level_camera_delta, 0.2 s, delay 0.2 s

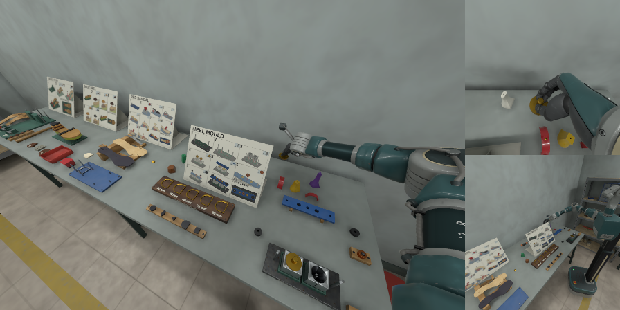R 263 510 596, -30 89 33, 73 -1 68, 8, tips 15 34 124, 24 57 126, 6 58 125, -10 43 56, -22 41 51. Base. Camera 667, 0 66 75, 100 0 0

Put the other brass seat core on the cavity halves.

R495488437500502500492t502512496i499493498m500494497r500500500l500500500 B500500500
